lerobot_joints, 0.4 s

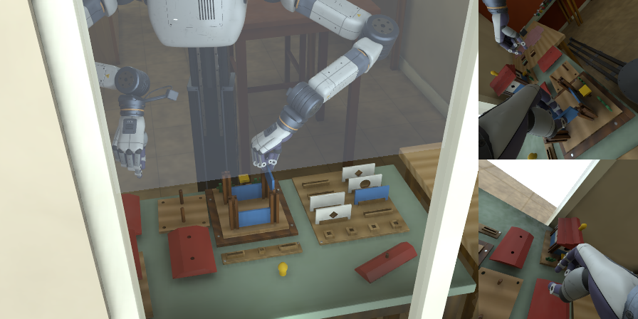R joints 68 38 -87 111 34 -77 78, 548 -107 200, 0 0 -100, 100 0 0, 11, tips 15 28 125, 15 65 125, 6 43 74, -10 40 66, -21 39 59. L joints 47 61 -67 106 90 -53 -49, 460 215 146, 4 5 -100, -15 99 4, 0, tips 18 -38 124, 18 -56 124, 7 -43 74, -10 -40 66, -21 -39 60. Torso joints 831. Base. Camera 1729 257 1066, -81 -8 -57, -6 100 -4
{"right_j1.pos": 68.2, "right_j2.pos": 38.5, "right_j3.pos": -86.6, "right_j4.pos": 110.8, "right_j5.pos": 34.4, "right_j6.pos": -76.8, "right_j7.pos": 78.0, "right_grip.pos": 12, "right_thumb_x.pos": 15.4, "right_thumb_y.pos": 28.1, "right_thumb_z.pos": 124.6, "right_index_x.pos": 15.1, "right_index_y.pos": 65.1, "right_index_z.pos": 125.4, "right_middle_x.pos": 6.4, "right_middle_y.pos": 43.4, "right_middle_z.pos": 73.7, "right_ring_x.pos": -9.6, "right_ring_y.pos": 40.1, "right_ring_z.pos": 65.8, "right_little_x.pos": -21.1, "right_little_y.pos": 38.5, "right_little_z.pos": 59.4, "left_j1.pos": 47.3, "left_j2.pos": 60.7, "left_j3.pos": -67.4, "left_j4.pos": 106.2, "left_j5.pos": 90.0, "left_j6.pos": -53.4, "left_j7.pos": -48.7, "left_grip.pos": 0, "left_thumb_x.pos": 18.5, "left_thumb_y.pos": -38.5, "left_thumb_z.pos": 124.1, "left_index_x.pos": 17.7, "left_index_y.pos": -55.7, "left_index_z.pos": 124.1, "left_middle_x.pos": 6.6, "left_middle_y.pos": -43.2, "left_middle_z.pos": 74.4, "left_ring_x.pos": -9.7, "left_ring_y.pos": -40.2, "left_ring_z.pos": 65.8, "left_little_x.pos": -21.5, "left_little_y.pos": -39.0, "left_little_z.pos": 59.7, "t1.pos": 831.2, "forward.pos": 0.0, "left.pos": 0.0, "turn_left.pos": 0.0}

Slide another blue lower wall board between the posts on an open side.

{"right_j1.pos": 68.2, "right_j2.pos": 38.4, "right_j3.pos": -86.6, "right_j4.pos": 110.8, "right_j5.pos": 34.4, "right_j6.pos": -76.8, "right_j7.pos": 78.0, "right_grip.pos": 11, "right_thumb_x.pos": 15.3, "right_thumb_y.pos": 28.2, "right_thumb_z.pos": 124.6, "right_index_x.pos": 15.3, "right_index_y.pos": 64.9, "right_index_z.pos": 125.4, "right_middle_x.pos": 6.3, "right_middle_y.pos": 43.5, "right_middle_z.pos": 73.4, "right_ring_x.pos": -9.6, "right_ring_y.pos": 40.1, "right_ring_z.pos": 65.9, "right_little_x.pos": -20.6, "right_little_y.pos": 38.6, "right_little_z.pos": 58.6, "left_j1.pos": 46.1, "left_j2.pos": 59.9, "left_j3.pos": -68.2, "left_j4.pos": 104.6, "left_j5.pos": 89.4, "left_j6.pos": -51.8, "left_j7.pos": -49.9, "left_grip.pos": 0, "left_thumb_x.pos": 19.8, "left_thumb_y.pos": -43.8, "left_thumb_z.pos": 122.6, "left_index_x.pos": 18.2, "left_index_y.pos": -51.5, "left_index_z.pos": 122.8, "left_middle_x.pos": 6.5, "left_middle_y.pos": -43.0, "left_middle_z.pos": 73.7, "left_ring_x.pos": -9.7, "left_ring_y.pos": -40.3, "left_ring_z.pos": 65.3, "left_little_x.pos": -20.6, "left_little_y.pos": -39.0, "left_little_z.pos": 59.4, "t1.pos": 831.3, "forward.pos": 0.0, "left.pos": 0.0, "turn_left.pos": 0.0}
